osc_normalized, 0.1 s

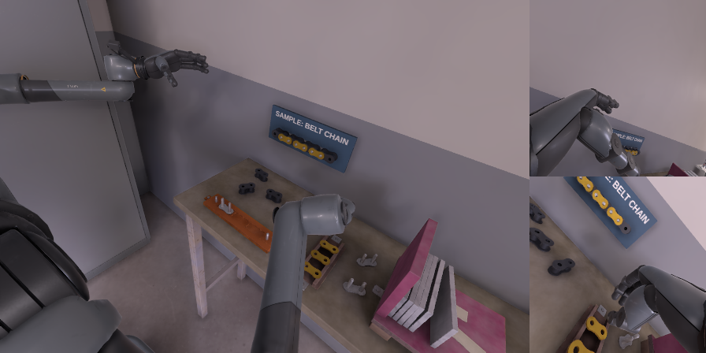R 592 -405 92, 25 -13 -96, 97 0 25, 21, tips 17 28 123, 25 66 124, 6 65 125, -13 40 67. L 628 126 365, -3 -98 -19, -92 10 -39, 96, tips 17 13 122, 29 -106 123, 6 -107 125, -18 -107 121. Base. Camera 92 -439 568, 72 36 -60, 52 -85 10

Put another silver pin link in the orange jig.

[0.028, -0.144, -0.024, -0.026, 0.077, -0.005, 0.57, 0.000, 0.000, 0.000, 0.000, 0.000, 0.000, 0.000, 0.000, 0.000, 0.000, 0.000, 0.000, 0.000, 0.000, 0.000, 0.000, 0.000, 0.000, -1.00, 0.000, 0.000, 0.000, 0.000, 0.000, 0.000, 0.000, 0.000, 0.000, 0.000, 0.000, 0.000, 0.000, 0.000, 0.000]
